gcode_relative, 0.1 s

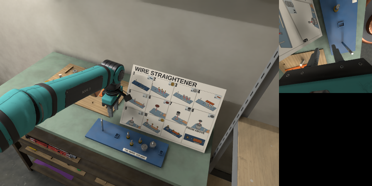R 578 -264 89, 0 -1 -100, -93 37 0, 41. Camera -41 -347 763, 74 -4 -67, 1 -100 7

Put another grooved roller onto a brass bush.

G91 G1 X16.6 Y16.0 Z-0.2
